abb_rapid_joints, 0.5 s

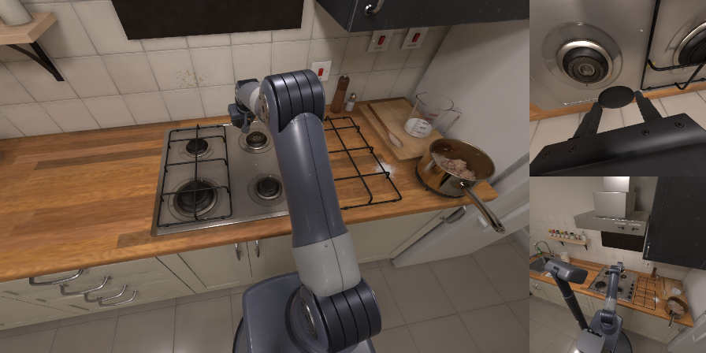R joints -8 55 57 1 37 -2, 748 101 99, 50 9 -86, -16 99 0, 61. Torso joints 566. Base. Head -10 52. Camera 16 141 675, 61 -11 -79, -17 -99 0
MoveAbsJ [-8.0,54.8,57.3,1.4,37.1,-2.3], vmax, fine, tool0;
g_MoveTo 60.8;
Set_torso [566.3];
Set_base [0.0,0.0,0.0];
Set_head [-9.9,51.9];

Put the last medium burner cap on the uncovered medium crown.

MoveAbsJ [-10.2,52.1,62.3,-5.0,35.4,10.0], vmax, fine, tool0;
g_MoveTo 49.8;
Set_base [0.0,-0.1,0.0];
